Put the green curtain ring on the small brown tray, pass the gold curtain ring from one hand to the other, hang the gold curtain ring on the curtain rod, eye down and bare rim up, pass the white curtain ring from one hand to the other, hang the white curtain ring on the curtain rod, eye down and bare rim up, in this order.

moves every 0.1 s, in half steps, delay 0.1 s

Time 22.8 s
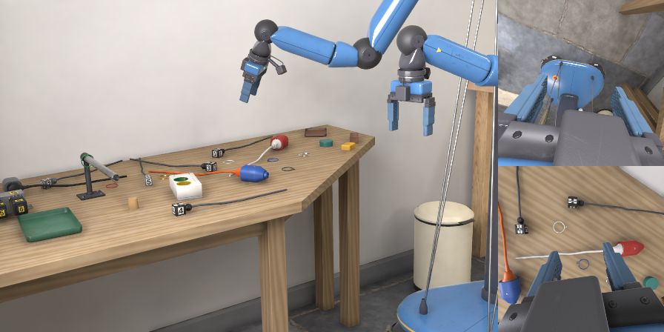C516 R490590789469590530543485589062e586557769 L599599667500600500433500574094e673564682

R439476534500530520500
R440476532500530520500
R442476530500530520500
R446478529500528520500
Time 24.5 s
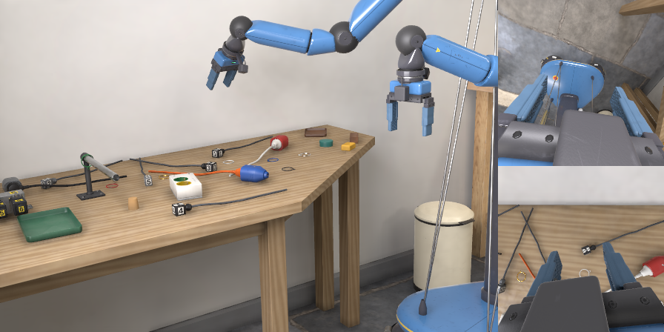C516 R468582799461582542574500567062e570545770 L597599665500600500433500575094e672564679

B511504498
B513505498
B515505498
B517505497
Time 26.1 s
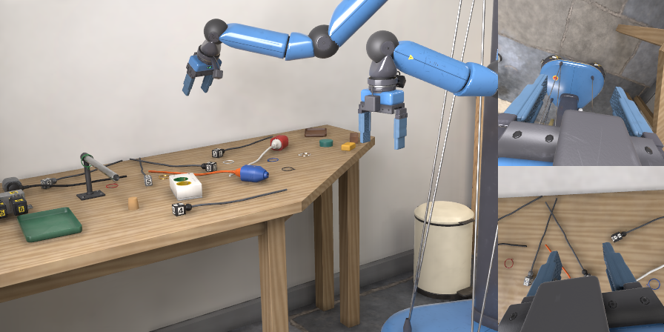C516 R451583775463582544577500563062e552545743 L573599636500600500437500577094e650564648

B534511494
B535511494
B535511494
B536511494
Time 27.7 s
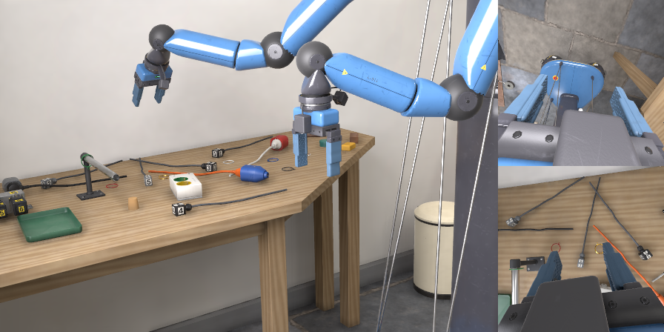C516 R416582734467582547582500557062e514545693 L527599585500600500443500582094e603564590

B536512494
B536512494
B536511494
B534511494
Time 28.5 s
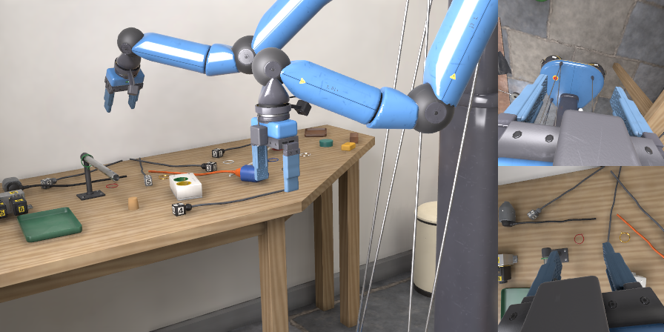C516 R400583717469582548584500554062e495545672 L505599564500600500446500584094e581564566

B529509495
B528509495
B527509495
R502498500 B526508495
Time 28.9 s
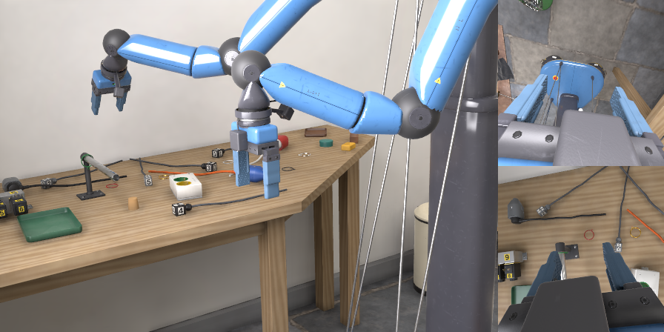C516 R392583710470582549585500553062e488545663 L495599555500600500448500585094e572564556

B524508496
B522507496
B521507496
B520506497
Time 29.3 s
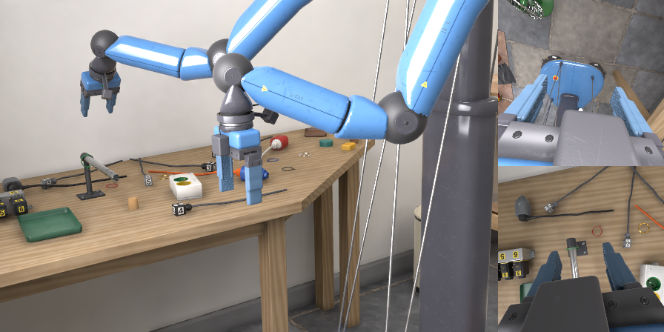C516 R387582704470582549586500552062e481545657 L488599548500600500449500586094e564564549

B518506497
B516505497
B514505498
B512504498
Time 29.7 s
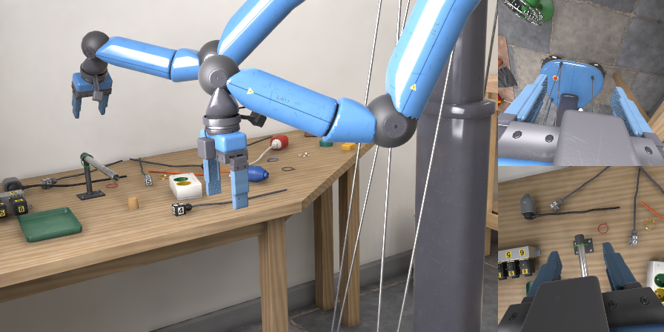C516 R382583700471582549586500551062e477545652 L482599543500600500449500586094e559564543

B510503498
B509503498
B507502499
B505502499
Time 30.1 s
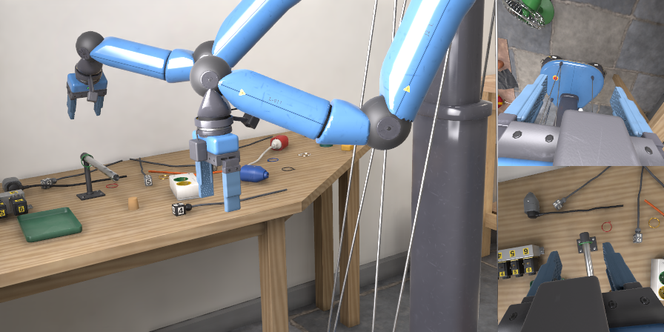C516 R380582698471582550586500550062e474545649 L479599541500600500450500587094e555564540

B504501500
hold
hold
hold
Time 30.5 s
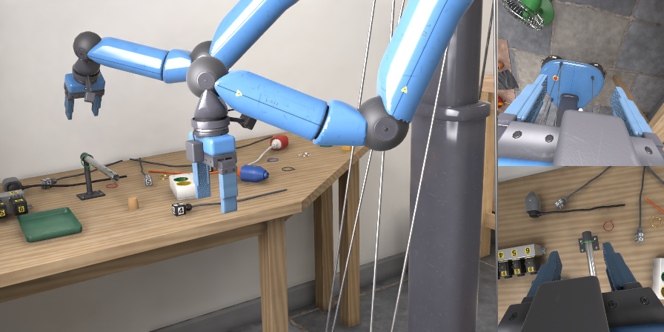C516 R380582697471582550586500550062e473545648 L478599540500600500450500587094e555564539

R504498511
R504498519
R503500515
hold
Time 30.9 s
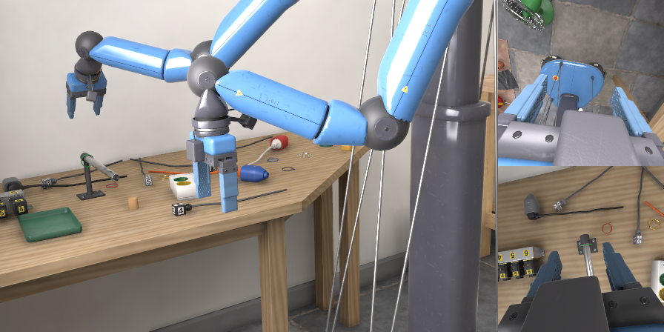C516 R380582700471582549586500550062e474545650 L479599540500600500450500587094e555564539

hold
hold
hold
R500506500e500508500 L500508500e500508500
R500522500e500522500 L500522500e500522500
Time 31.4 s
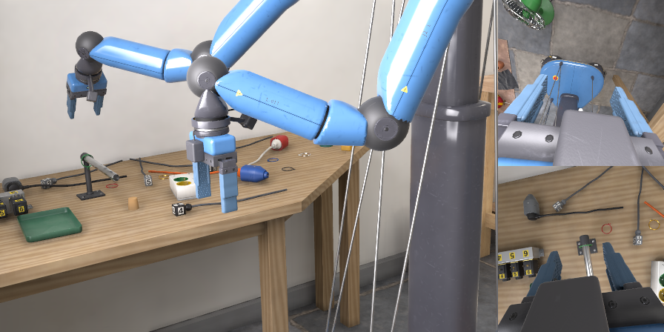C516 R380583700471582550586500550062e474545650 L478599540500600500450500587094e555564539

R500538500e500536500 L500536500e500536500
R500548500e500542500 L500548500e502542500
R500550500e500542500 L500550500e502542500
R500542500e500540500 L500542500e502540500
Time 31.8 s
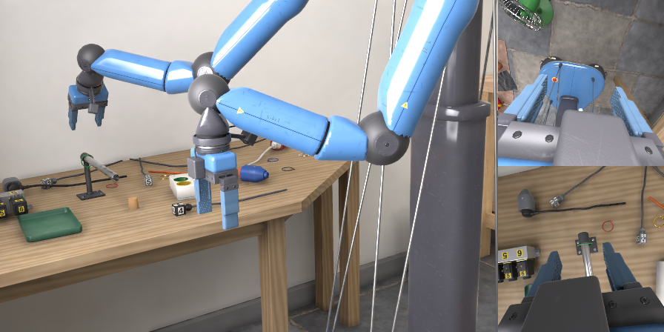C516 R380593700471582549586500550062e474554650 L478610540500600500450500587094e555574539

R502538500e500540500 L502540500e500540500
R502536500e500540500 L502538500e500540500
R500538500e500540500 L500538500e500540500
R500538500e498540500 L500538500e500540500
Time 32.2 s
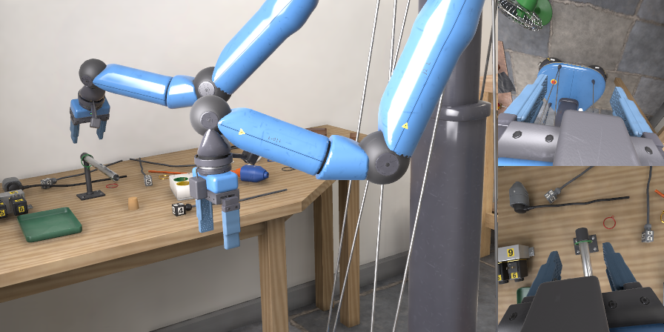C516 R380601700471582549586500550062e474561650 L479617540500600500450500587094e555580539

R500538498e500540500 L500538500e500540500
R500532498e498538500 L500532500e498538500
R500518500e498530500 L500518500e496530499
hold
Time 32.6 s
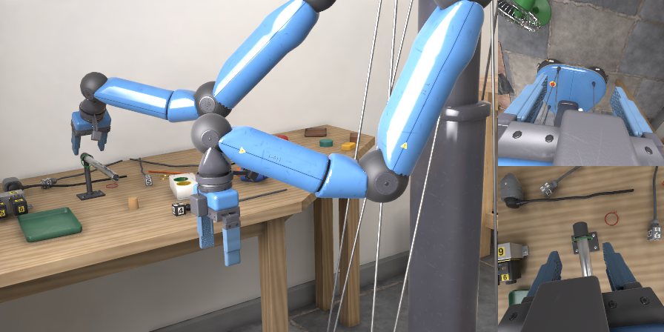C516 R380609700471582549586500550062e474569650 L479625540500600500450500587094e555589539

hold
hold
hold
hold
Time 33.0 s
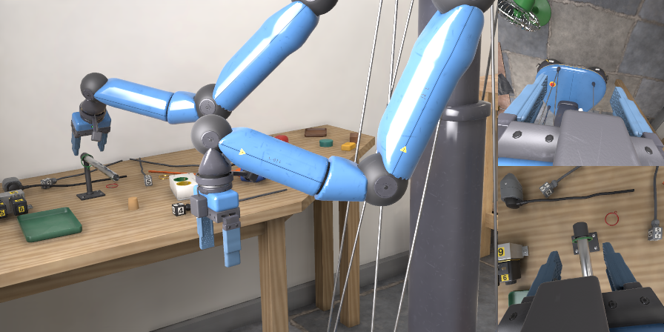C516 R380608700471582550586500550062e474571650 L479625540500600500450500587094e555591539

R496518507
R493534515
R491540521
R491540523
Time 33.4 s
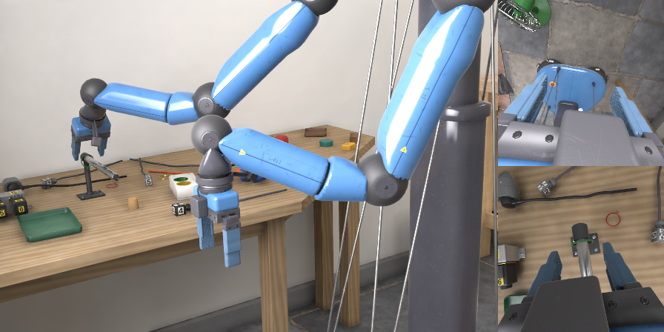C516 R379613702471582550586500550062e473570650 L478625540500600500450500587094e555591539

R489532520
R491522514
R496512507
hold
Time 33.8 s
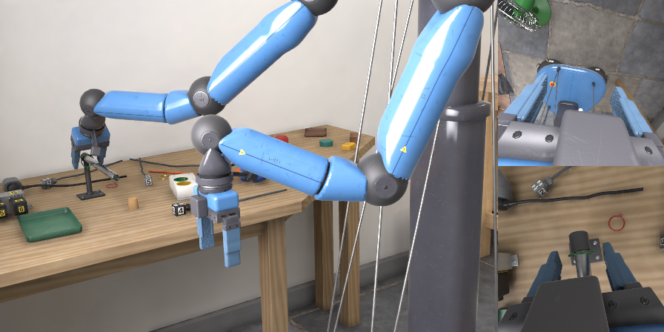C516 R377620706471582550586500550062e470566653 L478625540500600500450500587094e555591539

hold
R500500498500500500471
R500500500
hold
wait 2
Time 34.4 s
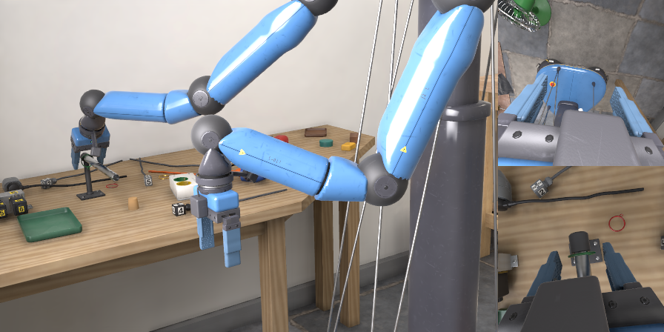C516 R377620706471582550586500550049e470566653 L478625540500600500450500587094e555591539

hold
hold
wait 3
R511494486
R521488468
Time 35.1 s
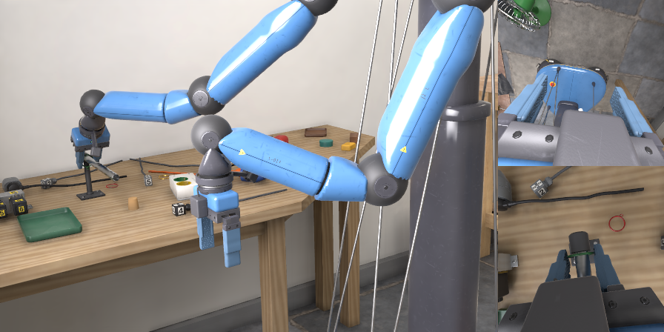C516 R377620706471582550586500550037e471568652 L478625540500600500450500587094e555591539

R532490448
R542496431
R548500421
R549500417
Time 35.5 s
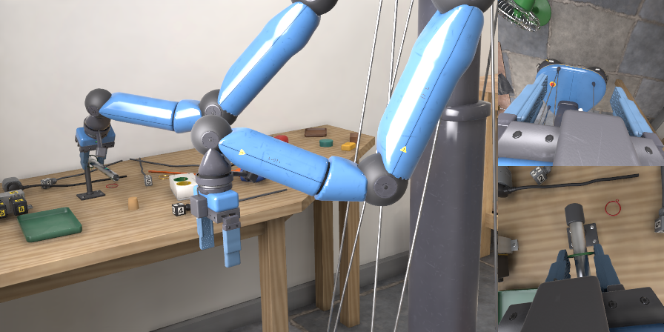C516 R385619693471582549586500551037e481579644 L478625540500600500450500587094e555591539

R549500417
R549500419
R549502419
R549502417
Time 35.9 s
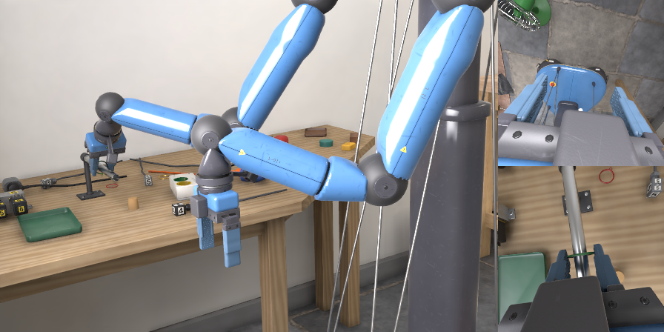C516 R396618675471582550586500551037e492586636 L478625540500600500450500587094e555591539

R549500417
R549500417
R549502417
R553502426501498496500
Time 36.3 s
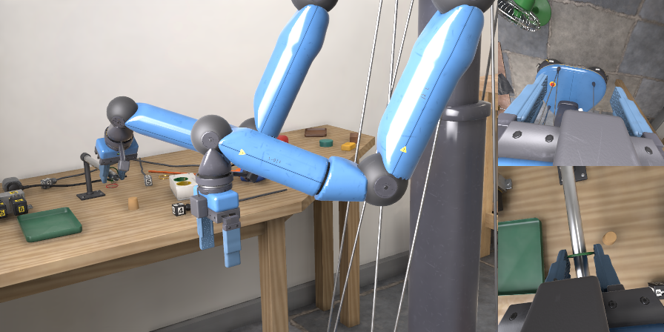C516 R407618657471582550586500550037e502591630 L478625540500600500450500587094e555591539

R568502462501490488500
R581500505502482480500
R578500544504478474500
R567500566504476472500
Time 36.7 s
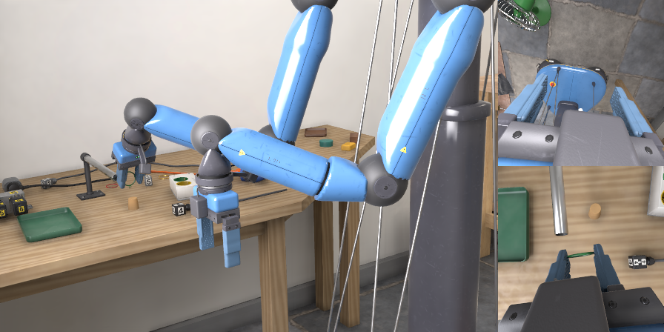C516 R420619650473583548582493557037e511594630 L478625540500600500450500587094e555591539

R559500576502474472500
R554500581502474472500
R551498583502474474500
R551496583502476474500
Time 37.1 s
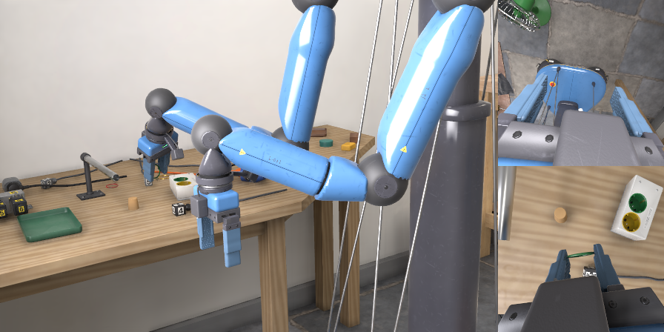C516 R433618666482587545566477571037e518596634 L479625540500600500450500587094e555591539

R551496585502476474500
R553496585502474474500
R551496585502472474500
R549496585499472475500
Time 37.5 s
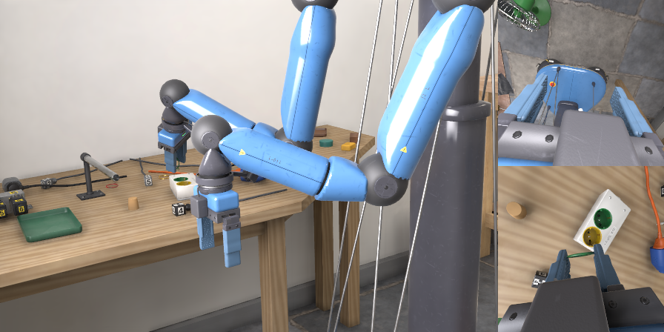C516 R446618687492590542542464584037e521596638 L479625540500600500450500587094e555591539

R551496585499474475500
R551496583497474475500
R551496583497474475500
R549496585497472475500
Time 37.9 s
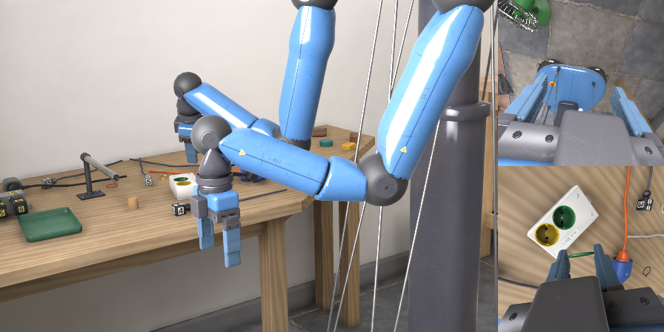C516 R458617705500592539516461591037e519595644 L479625540500600500450500587094e555591539

R549496585495472474500
R551496585495472476500
R551496585495472476500
R551494585493472476500
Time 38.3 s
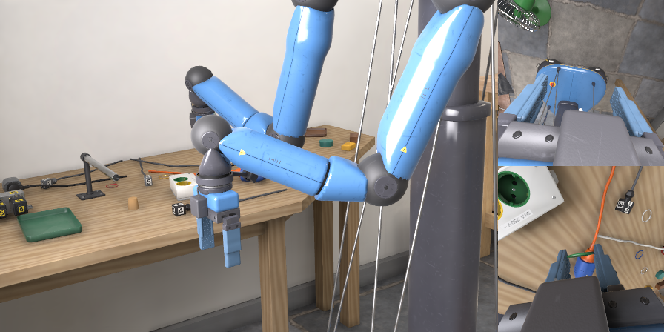C516 R469617724509593537489464593037e516593652 L478625540500600500450500587094e555591539

R551494585493472478500
R549496583493472478500
R549496583491472477500
R549494585491472477500
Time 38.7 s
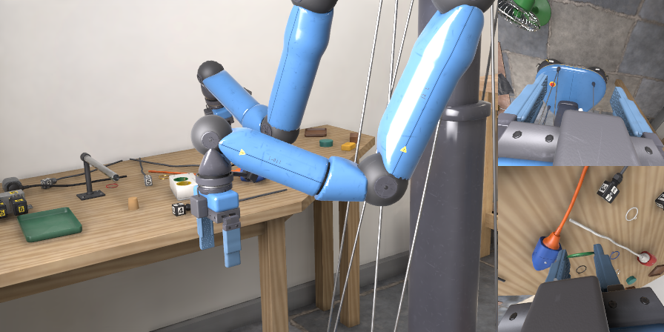C516 R480616743517593533464475590037e513589664 L479625540500600500450500587094e555591539

R551494585490472479500
R549494583488474479500
R548494580490474479500
R544496571492476482500
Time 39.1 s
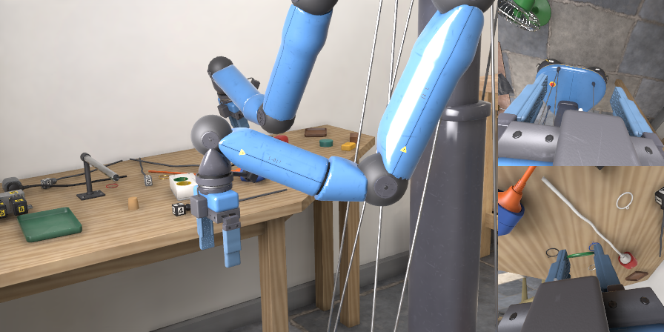C516 R492615761526592529444490582037e512582678 L479625540500600500450500587094e555591539

R533496554493482486500
R519496535496488491500
R508498518499492496500
hold
